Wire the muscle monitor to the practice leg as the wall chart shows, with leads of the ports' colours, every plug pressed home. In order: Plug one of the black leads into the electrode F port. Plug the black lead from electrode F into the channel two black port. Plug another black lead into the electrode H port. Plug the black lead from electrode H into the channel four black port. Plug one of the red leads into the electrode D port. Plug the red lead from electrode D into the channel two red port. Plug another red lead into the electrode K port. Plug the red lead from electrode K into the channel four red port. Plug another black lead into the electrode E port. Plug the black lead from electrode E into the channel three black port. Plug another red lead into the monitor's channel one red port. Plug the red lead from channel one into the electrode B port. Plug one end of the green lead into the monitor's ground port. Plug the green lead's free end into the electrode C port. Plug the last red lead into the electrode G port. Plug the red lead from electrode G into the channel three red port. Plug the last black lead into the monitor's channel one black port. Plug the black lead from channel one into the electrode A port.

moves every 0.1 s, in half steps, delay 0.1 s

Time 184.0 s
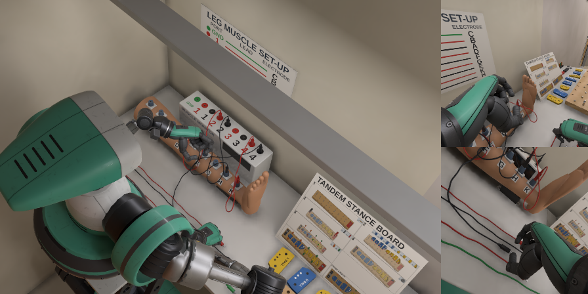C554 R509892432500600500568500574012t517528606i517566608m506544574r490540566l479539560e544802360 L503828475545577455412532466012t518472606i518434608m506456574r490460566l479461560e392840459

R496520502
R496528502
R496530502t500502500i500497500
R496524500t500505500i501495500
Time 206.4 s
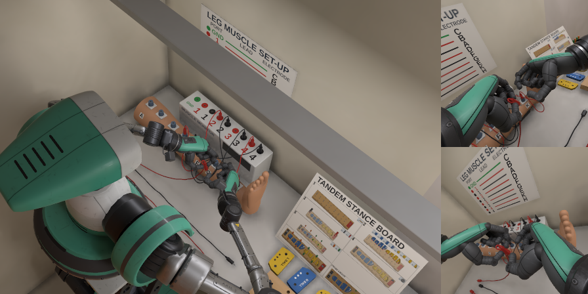C554 R511833467436542564571500571013t518528606i517567608m506544572r490541561l479539557e544790340 L506835470534592478411524462001t518466606i518443608m507456567r490460559l479460553e389814502

Rm500500502r500499503l500500502 Lm500500497
Li502511494m500499498l500499499
Rr500501501 Lt501491496r500499499l500499499
Rr500501501 Lm500499499e499510492
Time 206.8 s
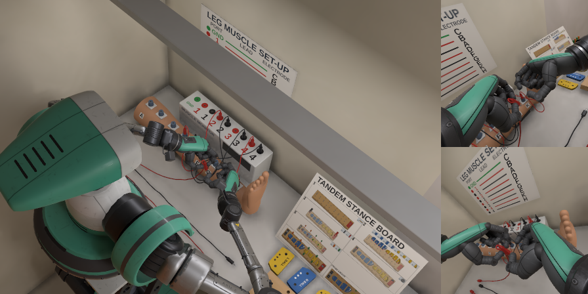C554 R511833467436542564571500571011t518528607i517566608m506544574r490539565l478539560e544790340 L506835470534592478411524462002t517466606i518443609m507456563r490459557l478459552e389814502

Rr500501501 Lr500498499e499534470
L500500498e499554448
Le500562434
Le505562426
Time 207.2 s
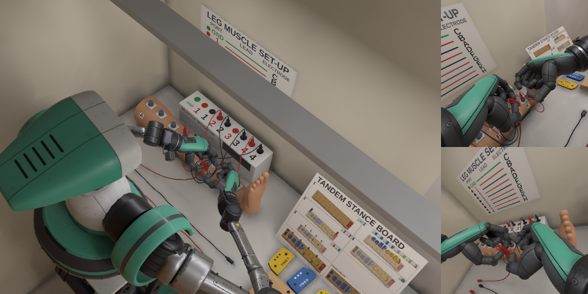C554 R511833467436542564571500571011t517528606i517566608m506544574r490540566l478539560e544790340 L506835470534592478411524462002t517466606i518443609m507455563r490457556l478458551e389820496

Lr499500500e508560418
Le512556413
Le517550407
Le523544404
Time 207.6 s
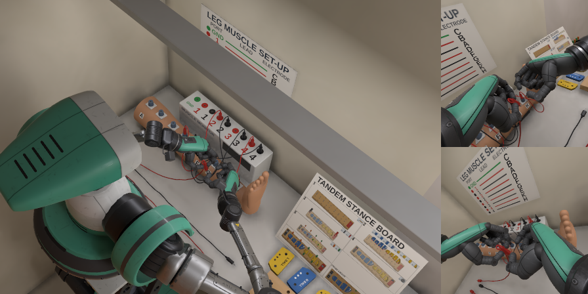C554 R511833467436542564571500571011t517528606i517566608m506544574r490540566l478539560e544790340 L506835470534591478411524462002t517466606i518443609m507455563r490457556l478458551e391832480

L500500500e528538400
Le524526420
L500500500
hold
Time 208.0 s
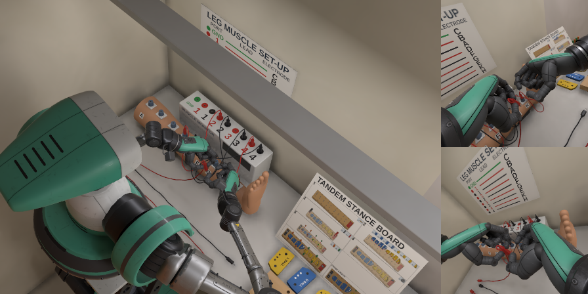C554 R511833467436542564571500571011t517528606i517566608m506544574r490540566l478539560e544790340 L506835470534591478411524462002t517466606i518443609m507455563r490457556l478458551e396840462

hold
hold
L498500500
hold
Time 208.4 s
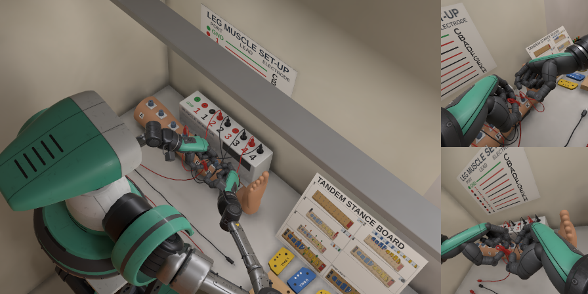C554 R511833467436542564571500571011t517528606i517566608m506544574r490540566l478539560e544790340 L506835470534592478411524462002t517466606i518443609m507455563r490457556l478458551e396840461

R498502496498500498500 L498500504t501487493i503514491m500500501
R499508488496498496500 L492498517502500502500t503480489i505520486r500500501
R499522474491496489500 L484496539504500502500t503479487i505521484
R494542459484494482500 L471494568506502505500r500499500
